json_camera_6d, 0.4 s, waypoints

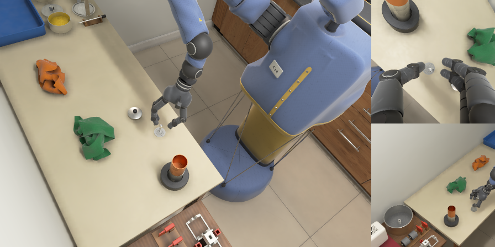R -87 -8 1179, -42 73 54, -91 -36 -22, 38, tips 0 -30 176, 15 30 178, -15 30 178. Base. Camera 1113, 17 -52 -84
{"arm": {"position": [-0.087, -0.008, 1.179], "rotation": [-0.038, 0.584, -0.811, -0.906, -0.363, -0.219], "gripper": 0.038, "thumb": [0.000, -0.030, 0.176], "index": [0.015, 0.030, 0.178], "middle": [-0.015, 0.030, 0.178]}, "base": [0.000, 0.000, 0.000]}

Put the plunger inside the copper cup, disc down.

{"arm": {"position": [-0.087, -0.006, 1.184], "rotation": [-0.039, 0.586, -0.809, -0.904, -0.365, -0.221], "gripper": 0.038, "thumb": [0.000, -0.030, 0.177], "index": [0.015, 0.030, 0.178], "middle": [-0.015, 0.029, 0.178]}, "base": [0.000, 0.000, 0.000]}
